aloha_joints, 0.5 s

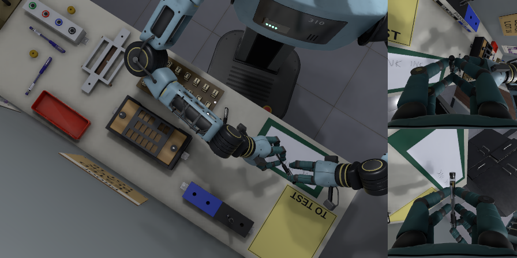R joints 55 26 -72 99 87 -55 -83, 409 101 122, -10 74 -67, -76 38 53, 3, tips 18 -9 130, 19 10 130, -19 10 130, -19 -8 130. L joints 45 70 -53 119 99 -56 135, 442 152 165, 17 -65 -74, 9 -74 67, 3, tips 19 9 130, 19 -11 130, -19 -4 130, -19 6 130. Torso joints 712. Base. Camera 525 -109 1186, -11 -4 -99, -32 95 -1
[0.784, 1.226, -0.931, 2.078, 1.735, -0.970, 2.360, 0.03, 0.019, 0.009, 0.130, 0.019, -0.011, 0.130, -0.019, -0.004, 0.130, -0.019, 0.006, 0.130, 0.956, 0.455, -1.265, 1.729, 1.521, -0.954, -1.456, 0.02, 0.018, -0.009, 0.130, 0.019, 0.010, 0.130, -0.019, 0.010, 0.130, -0.019, -0.008, 0.130, 0.712, 0.000, 0.000, 0.000]

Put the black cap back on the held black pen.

[0.792, 1.218, -0.925, 2.059, 1.752, -0.988, 2.346, 0.00, 0.019, -0.011, 0.119, 0.018, 0.022, 0.107, -0.019, 0.025, 0.108, -0.019, -0.023, 0.109, 0.957, 0.456, -1.262, 1.730, 1.520, -0.951, -1.453, 0.00, 0.018, 0.014, 0.117, 0.019, -0.025, 0.103, -0.019, -0.026, 0.103, -0.019, 0.026, 0.105, 0.712, 0.000, 0.000, 0.000]
